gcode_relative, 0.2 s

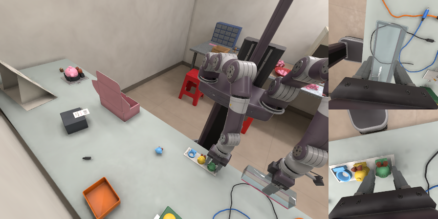R 421 93 32, 4 0 -100, -1 100 0, 48. L 429 305 152, 0 0 -100, 100 2 0, 58. Base. Camera 941 71 739, -64 -40 -66, -60 79 12

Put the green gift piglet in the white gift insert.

T1 G91 G1 X-0.1 Y0.5 Z12.0
T2 G91 G1 X0.0 Y0.0 Z0.0 A0.0 B0.0 C0.0 S48.4
